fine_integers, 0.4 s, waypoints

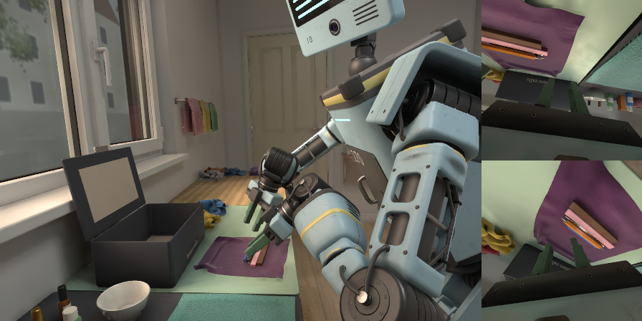R 421 -48 77, 43 -2 -90, -63 72 -31, 35. L 405 120 76, 73 -9 -68, 12 99 0, 29. Base. Camera 332 792 389, 13 -98 -14, -99 -13 -5
42118,-4807,7693,-10221,25309,-2522,3482,40490,11997,7606,1380,23160,-645,2884,0,0,0

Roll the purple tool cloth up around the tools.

39696,-6754,7782,-4767,23843,-2088,3165,40029,11652,7141,1289,21907,-755,2884,-1,2,0
